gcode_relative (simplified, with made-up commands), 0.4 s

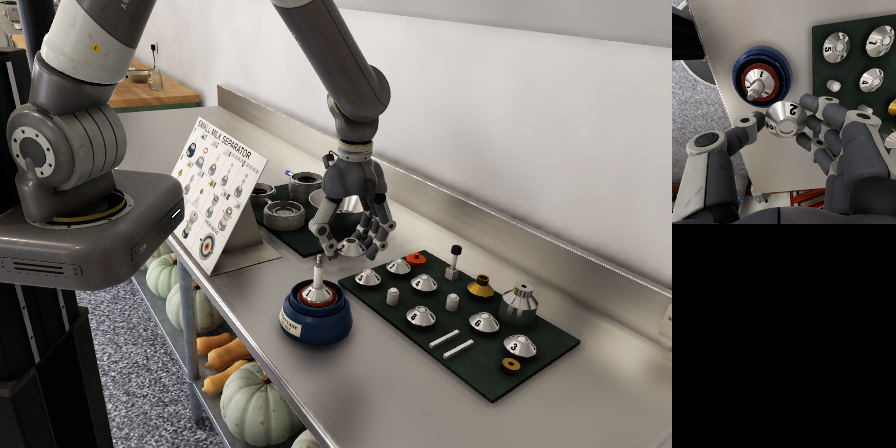R 467 169 188, 2 2 -100, 85 53 3, 53, tips 0 -37 176, 30 29 178, 0 40 179, -30 30 177. Base. Camera 489 -637 620, -6 90 -44, 99 9 6

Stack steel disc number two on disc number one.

G91 G1 X-48.0 Y-4.7 Z7.9 A0.0 B0.0 C0.0 S38.7
